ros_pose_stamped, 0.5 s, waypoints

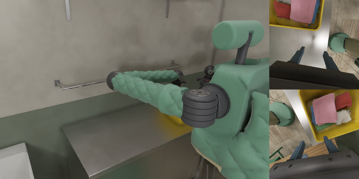R 520 -544 259, 7 6 -100, 95 -30 5, 64. L 590 -263 260, 4 -8 -100, -95 30 -6, 64. Base. Camera -270 881 948, 70 -59 -40, -64 -77 3
right_pose: {position: {x: 0.5203, y: -0.5444, z: 0.2593}, orientation: {x: -0.806, y: -0.591, z: -0.045, w: 0.002}}
right_gripper: {position: 0.0641}
left_pose: {position: {x: 0.5901, y: -0.2628, z: 0.2596}, orientation: {x: 0.589, y: -0.807, z: 0.044, w: 0.010}}
left_gripper: {position: 0.0636}
base: {forward: 0.0000, left: 0.0000, turn_left: 0.000}

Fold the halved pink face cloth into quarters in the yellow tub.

right_pose: {position: {x: 0.4800, y: -0.5571, z: 0.2694}, orientation: {x: -0.806, y: -0.591, z: -0.044, w: 0.002}}
right_gripper: {position: 0.0731}
left_pose: {position: {x: 0.5691, y: -0.1771, z: 0.2699}, orientation: {x: 0.589, y: -0.807, z: 0.042, w: 0.014}}
left_gripper: {position: 0.0726}
